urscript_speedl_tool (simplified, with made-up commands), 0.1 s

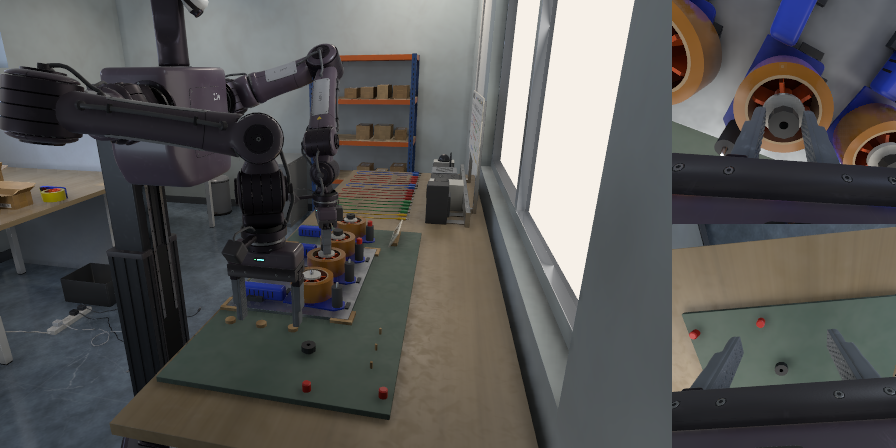R -112 372 637, 0 100 0, -97 0 23, 84. L -32 453 1133, 0 100 0, -13 0 99, 36. Base. Camera 551, 0 32 95, 100 1 0

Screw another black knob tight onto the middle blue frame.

right: speedl(in_tool([0.000, 0.000, 0.000, 0.00, 0.00, 0.00]), a=5)
right: rq_move(59)
left: speedl(in_tool([0.005, -0.003, -0.007, -0.01, 0.01, -2.00]), a=5)
left: rq_move(172)
set_base([0.000, 0.000, 0.00])
